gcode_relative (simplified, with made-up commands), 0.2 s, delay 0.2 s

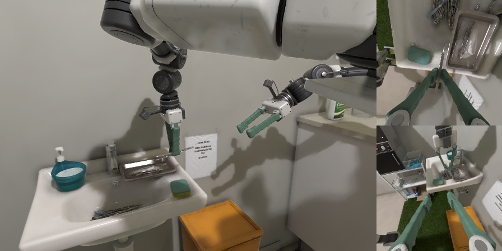R 597 116 981, 1 87 -50, 100 -1 0, 45. L 664 361 916, 7 -8 -99, 100 4 7, 5. Camera -89 581 1236, 90 -33 -28, -35 -94 -2

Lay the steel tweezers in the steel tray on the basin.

T1 G91 G1 X0.0 Y-3.4 Z0.2
T2 G91 G1 X38.0 Y23.3 Z-10.5 A2.9 B-2.1 C1.1 S0.0
